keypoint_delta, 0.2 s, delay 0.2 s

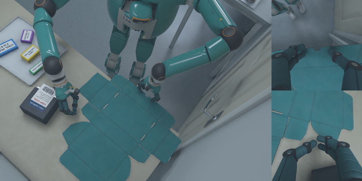R -103 1057 380, 34 81 -48, -44 -31 -84, 0, tips 0 -8 142, 12 8 144, -12 9 144. L 244 1090 502, -1 100 1, 68 1 -73, 59, tips 0 39 146, 12 -37 147, -12 -37 147. Base. Camera 1963, 15 89 42, 99 -17 0

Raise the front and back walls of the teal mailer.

R492519492510497504495490484t500492504i500506503m500505502 L501510500502501496495500503t500500500i500500500m500500500 B500500500
